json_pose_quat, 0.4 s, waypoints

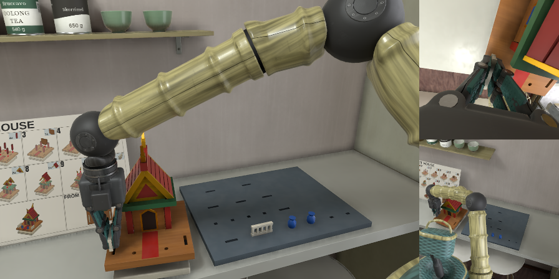R 569 360 107, 1 0 -100, -7 -100 0, 7. Camera -17 289 535, 90 -23 -36, -25 -97 -2
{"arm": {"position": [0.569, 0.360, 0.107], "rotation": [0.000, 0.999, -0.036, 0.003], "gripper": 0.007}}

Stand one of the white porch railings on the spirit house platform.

{"arm": {"position": [0.568, 0.360, 0.102], "rotation": [-0.001, 0.999, -0.039, 0.001], "gripper": 0.000}}
